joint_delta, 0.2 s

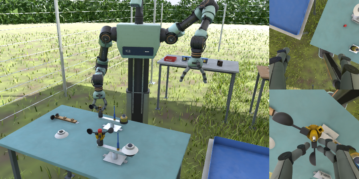R joints -27 13 124 14 -94 -99, 278 -265 156, 3 4 -100, -28 96 3, 19, tips 0 -20 146, 12 19 146, -12 15 147. L joints -21 136 122 121 -49 119, 411 362 452, 0 0 -100, 0 -100 0, 126, tips 0 75 145, 12 -74 147, -12 -74 147. Torso joints 929. Base. Camera 1724 59 885, -93 -4 -36, -5 100 2

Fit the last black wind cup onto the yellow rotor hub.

R500500500500500500504t500498500i500501500m500505500 B500500500
